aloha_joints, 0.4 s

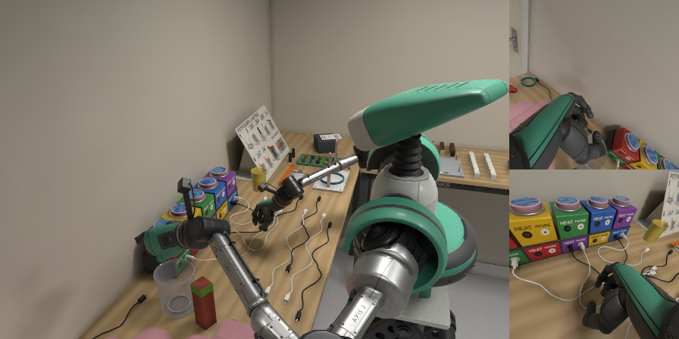R joints 50 65 -69 121 31 -69 117, 478 -211 87, 21 40 -89, 71 -69 -14, 16, tips 18 25 106, 18 68 108, 6 44 74, -10 40 66, -22 39 60. L joints 54 78 -41 121 58 -49 115, 546 241 357, 50 -73 -46, -76 -63 17, 15, tips 18 -26 107, 17 -68 107, 6 -43 74, -10 -40 67, -21 -39 60. Torso joints 344. Base. Camera 30 893 895, 34 -84 -43, -93 -36 -4
[0.950, 1.354, -0.720, 2.106, 1.020, -0.859, 2.015, 0.16, 0.018, -0.026, 0.107, 0.017, -0.068, 0.107, 0.006, -0.043, 0.074, -0.010, -0.040, 0.067, -0.021, -0.039, 0.060, 0.871, 1.132, -1.196, 2.109, 0.544, -1.197, 2.043, 0.16, 0.018, 0.025, 0.106, 0.018, 0.068, 0.108, 0.006, 0.044, 0.074, -0.010, 0.040, 0.066, -0.022, 0.039, 0.060, 0.344, 0.000, 0.000, 0.000]

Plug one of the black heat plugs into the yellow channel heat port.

[0.950, 1.353, -0.720, 2.106, 1.020, -0.860, 2.015, 0.16, 0.018, -0.026, 0.107, 0.017, -0.068, 0.107, 0.006, -0.043, 0.074, -0.010, -0.040, 0.067, -0.021, -0.040, 0.059, 0.792, 1.285, -1.230, 2.297, 0.461, -1.001, 1.919, 0.16, 0.018, 0.025, 0.106, 0.018, 0.068, 0.108, 0.006, 0.043, 0.074, -0.010, 0.040, 0.066, -0.021, 0.039, 0.059, 0.344, 0.000, 0.000, 0.000]
